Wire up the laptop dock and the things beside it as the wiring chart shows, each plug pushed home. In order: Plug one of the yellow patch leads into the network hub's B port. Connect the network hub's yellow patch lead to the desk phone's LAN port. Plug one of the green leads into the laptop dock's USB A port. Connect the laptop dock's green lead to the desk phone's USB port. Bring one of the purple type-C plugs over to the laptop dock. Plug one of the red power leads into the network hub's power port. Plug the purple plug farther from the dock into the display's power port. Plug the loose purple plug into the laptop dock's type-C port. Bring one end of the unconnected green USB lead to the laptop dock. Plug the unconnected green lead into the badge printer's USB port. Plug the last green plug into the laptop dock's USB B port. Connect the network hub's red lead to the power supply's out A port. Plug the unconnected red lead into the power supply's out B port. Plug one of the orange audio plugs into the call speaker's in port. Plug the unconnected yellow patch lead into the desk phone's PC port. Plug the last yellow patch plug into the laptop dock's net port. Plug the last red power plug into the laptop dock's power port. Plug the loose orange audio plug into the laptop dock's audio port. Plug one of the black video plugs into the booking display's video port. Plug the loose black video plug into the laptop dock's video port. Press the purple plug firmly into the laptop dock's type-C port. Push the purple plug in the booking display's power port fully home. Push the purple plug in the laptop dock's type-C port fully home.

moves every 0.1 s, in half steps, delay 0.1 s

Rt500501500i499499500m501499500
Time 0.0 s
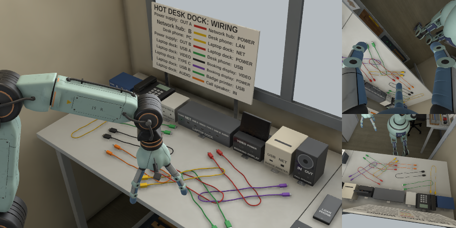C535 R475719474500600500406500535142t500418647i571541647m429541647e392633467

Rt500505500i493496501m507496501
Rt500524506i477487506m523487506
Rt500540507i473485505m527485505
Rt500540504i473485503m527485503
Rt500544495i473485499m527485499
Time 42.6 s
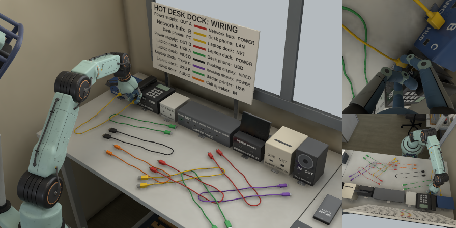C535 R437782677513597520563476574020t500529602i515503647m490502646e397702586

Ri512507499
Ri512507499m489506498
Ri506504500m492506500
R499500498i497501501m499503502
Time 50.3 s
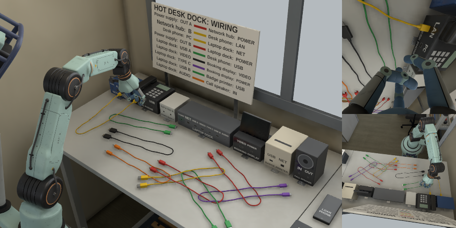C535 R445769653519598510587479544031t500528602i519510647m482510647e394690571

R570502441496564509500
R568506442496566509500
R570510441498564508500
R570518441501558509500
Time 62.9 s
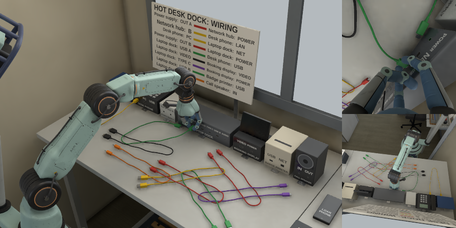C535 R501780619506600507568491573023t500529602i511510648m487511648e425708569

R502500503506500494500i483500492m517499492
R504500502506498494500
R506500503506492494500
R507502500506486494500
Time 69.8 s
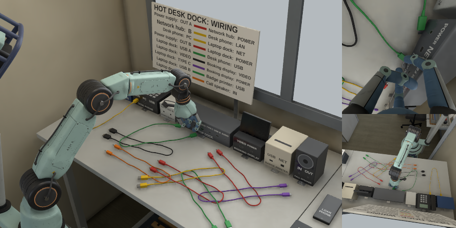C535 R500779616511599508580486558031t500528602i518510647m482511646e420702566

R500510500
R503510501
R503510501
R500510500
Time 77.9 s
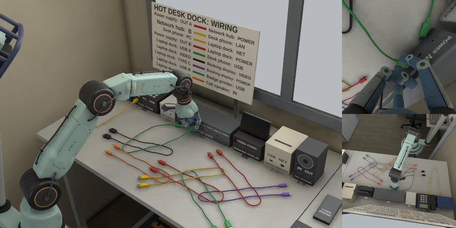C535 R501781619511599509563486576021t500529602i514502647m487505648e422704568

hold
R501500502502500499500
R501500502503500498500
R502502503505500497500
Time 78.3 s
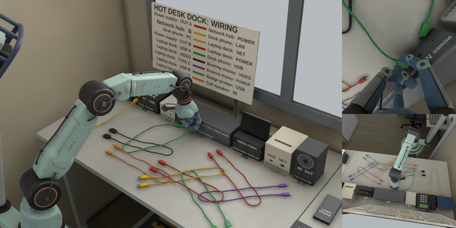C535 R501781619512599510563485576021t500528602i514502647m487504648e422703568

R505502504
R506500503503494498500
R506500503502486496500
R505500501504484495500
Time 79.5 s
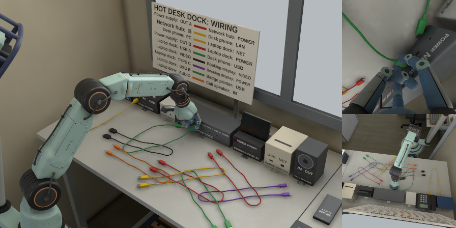C535 R502781620519597516565475572021t500529602i513499646m487502647e419700566

R500500507500514500500
R502500503500502500500
R505502501500490500500
R505502501500486500500
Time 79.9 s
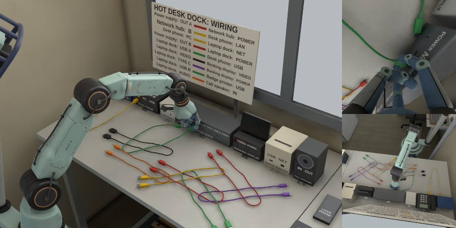C535 R502781620519597515568476569021t500528602i513499646m487502647e418700566

R504500500500484500500
R505500501500484500500
R505500501502484499500
R507500500502482499500
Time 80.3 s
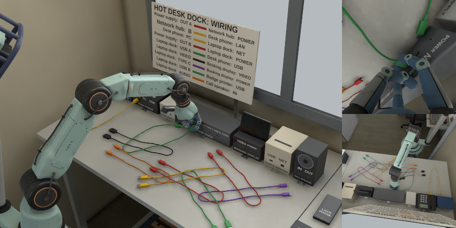C535 R502781620517597517560476577021t500528602i513499646m487502647e419700566

R505500501500486500500
R504500502500498500500
R500500504500508500500
R499500505500514500500
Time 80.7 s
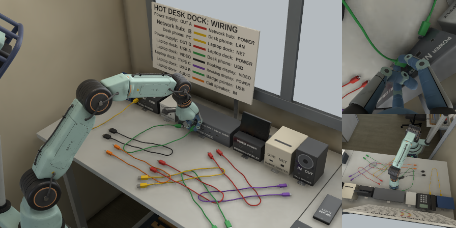C535 R503781619516597518556476580021t500529602i513499646m487502647e420701565

R500500507500516500500
hold
hold
hold
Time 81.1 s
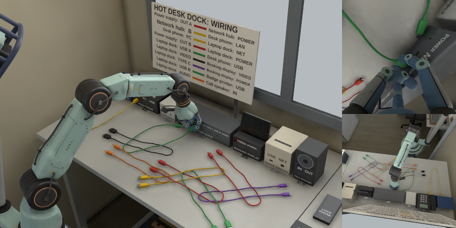C535 R502781620517597517562476575021t500528602i513499646m487502647e420700566

R504500502502494499500
R505500501502488499500
R506500503499484498500
R506502503499486498500
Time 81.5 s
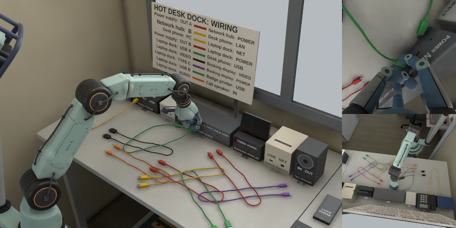C535 R503781619516597518557476578021t500529602i513499646m487502647e420700565

R505502504502496499500
R501500506502510499500
R500500507500516500500
R498500508500516500500
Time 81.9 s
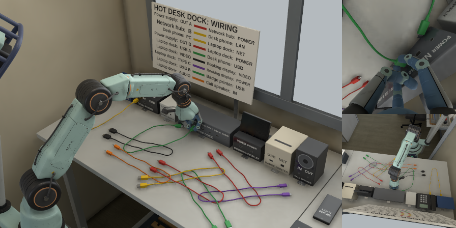C535 R503781620517597518558476578021t500528602i513498646m486502647e420701565

R500500507502516499500
R500500507502516499500
R499500510500516500500
R501500509500512500500
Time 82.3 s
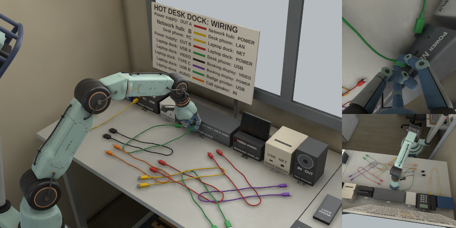C535 R502781620519597516567475570021t500528602i513498646m486502647e419700566

R503502505502502499500
R504500502502490499500
R505500501500484500500
R507502500500484500500
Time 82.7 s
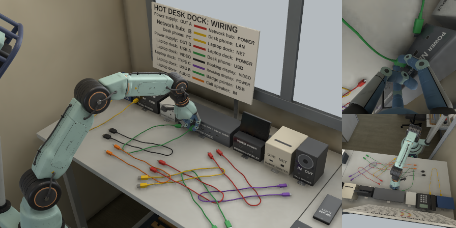C535 R502781620519597516566475571021t500529602i513498646m486501647e419700566

R505502501500484500500
R506500503500484500500
R506500503500484500500
R505500501502486499500
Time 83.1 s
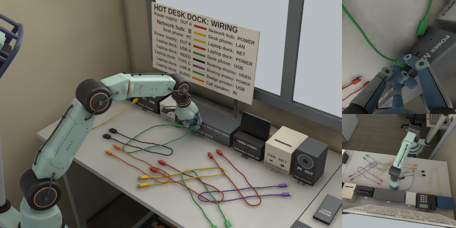C535 R503781620517597518557476578021t500528602i513498646m486501647e420701566

R504502502502496499500
R501502506500508500500
R500500507500514500500
R500500507500516500500
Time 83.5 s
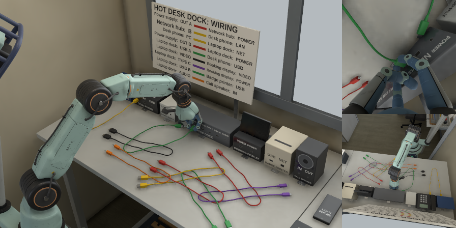C535 R503781620517597518558476578021t500529602i513498646m486501647e420701565

hold
hold
hold
R499500503
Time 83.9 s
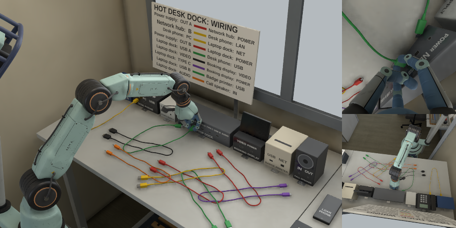C535 R503781620517597517562476575021t500528602i513498646m486501647e420701566

R497500499
R497500499
R499500498
R499500498
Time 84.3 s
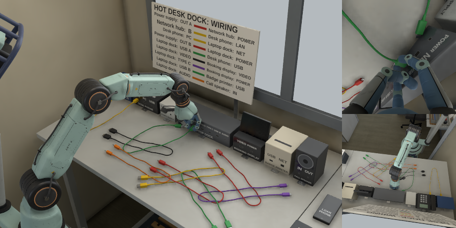C535 R502781620518597517562475575021t500528602i513499646m486502648e419700565

hold
hold
Ri509505500m494503500
Ri511506499m490506500
Ri511506498m487507499
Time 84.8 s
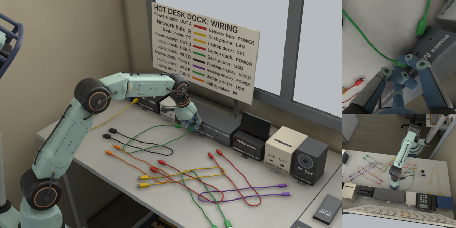C535 R502781619518597517562475575022t500529602i514501646m486504648e419700565

Ri509506499m491506500
Ri500504501m501502500
Ri496503502m505500500
Ri494502502m506500500
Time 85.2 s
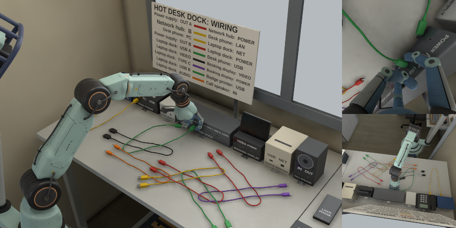C535 R502781620518597517562475575038t500528602i525508645m476511647e419700565

Rm504500499
hold
hold
R492502491502502499500i499500500
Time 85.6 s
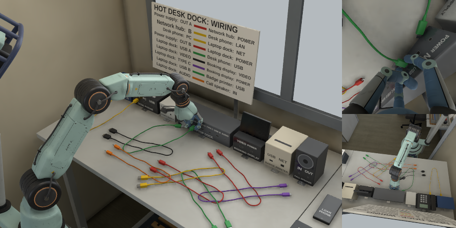C535 R502781619518597517562475575031t500529602i519510647m481510647e419700565

R484504481504504500500
R483504480506504499500
R488504484504504500500
R493502492503502501500
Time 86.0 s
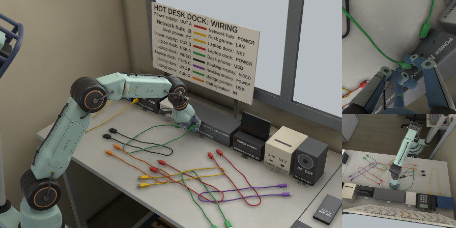C535 R499782617519596520563473573031t500529602i518510647m482510646e416696563

hold
R500500500
hold
Ri492496500m509495500
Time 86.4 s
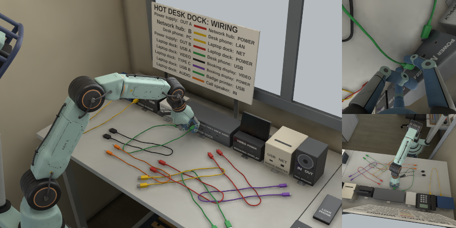C535 R499782616519596521564472572031t500528602i518510647m482510646e415695562

Ri490495500m510495500
hold
hold
hold
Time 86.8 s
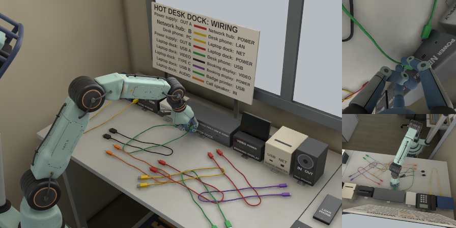C535 R499782615519596521564472572019t500529602i510506647m490506647e415695562

hold
hold
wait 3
R501502502
R503502505
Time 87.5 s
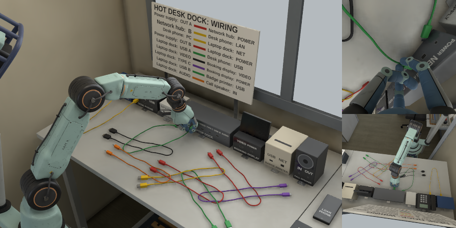C535 R499782616519596521564472572017t500528602i509506647m491506647e415695562

R506500506
R506500506
R507500508i499501499
R508498509i498503499
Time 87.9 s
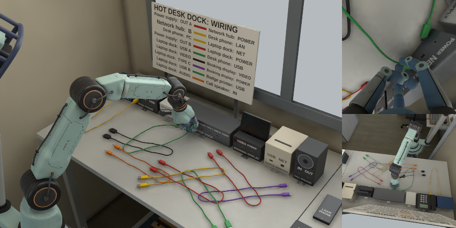C535 R499782616518596520564472572016t500529602i509503647m491504646e416696563

R508498509i498506500m501504501
R509500511i498510501m502508502
R510500513i497515502m502513503
R511500515i497520503m502517503
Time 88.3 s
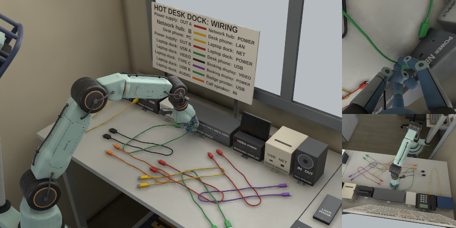C535 R500782617518596520564473572015t500528602i509500645m491500646e417697563

R513500514
R514500515
hold
Ri500507501m501506500
